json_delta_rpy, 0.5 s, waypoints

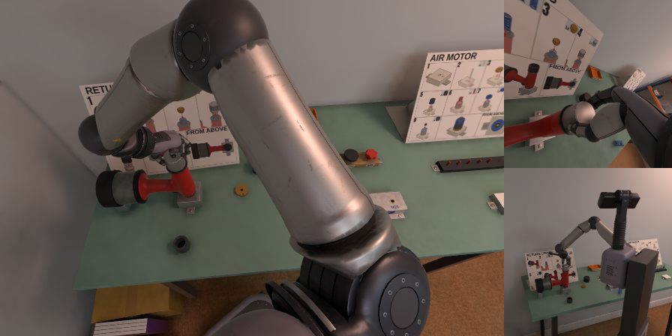R 505 -105 219, 0 0 -100, 13 -99 0, 36, tips 21 14 104, 17 64 105, 3 62 105, -9 36 47. Base. Head -37 57. Camera 106 -44 715, 44 -33 -84, -60 -80 0

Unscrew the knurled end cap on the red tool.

{"arm": {"position": {"x": 2.6, "y": 2.7, "z": 0.6}, "rotation": {"roll": 0.2, "pitch": -0.1, "yaw": 66.5}, "grip": 0.27, "thumb": {"thumb_x": -8.9, "thumb_y": 33.7, "thumb_z": -11.6}, "index": {"index_x": 1.1, "index_y": -19.1, "index_z": -4.7}, "middle": {"middle_x": 2.2, "middle_y": -16.9, "middle_z": -6.4}, "ring": {"ring_x": 0.0, "ring_y": 0.0, "ring_z": -0.1}}, "base": {"forward": 0.2, "left": 0.1, "turn_left": 0.0}, "head": {"pan": 0.1, "tilt": -0.1}}
